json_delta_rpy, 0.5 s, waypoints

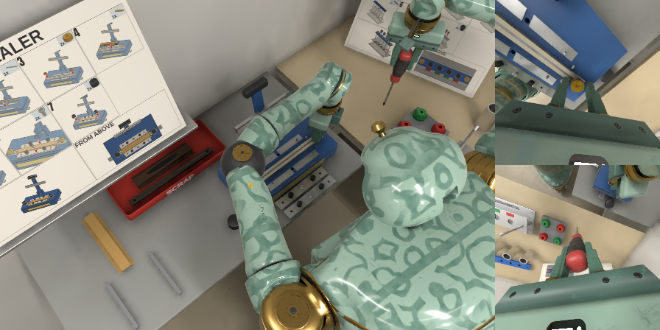R 410 -316 285, 0 0 -100, 78 63 0, 29. L 452 -138 81, 0 0 -100, 55 -83 1, 32. Base. Camera 1 392 1096, 41 -27 -87, -55 -83 1

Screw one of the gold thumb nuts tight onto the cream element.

{"right": {"position": {"x": -0.4, "y": 0.3, "z": 0.6}, "grip": 0.00}, "left": {"position": {"x": -0.7, "y": -0.2, "z": -0.3}, "rotation": {"roll": 0.3, "pitch": 0.4, "yaw": 68.3}}, "base": {"forward": 0.1, "left": -0.1, "turn_left": 0.0}}
